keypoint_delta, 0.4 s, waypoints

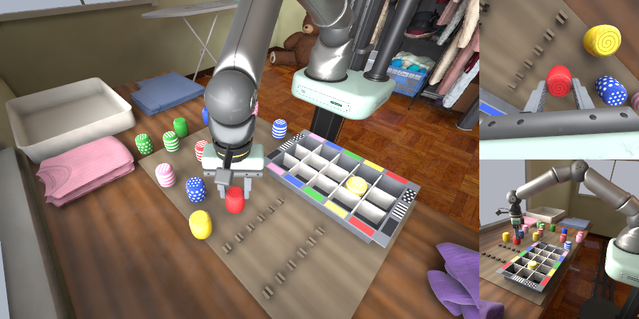R -14 375 294, 0 100 0, -100 0 3, 41. Camera 450, -1 69 73, 100 1 0

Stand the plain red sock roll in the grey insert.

R536430495491501500510501499
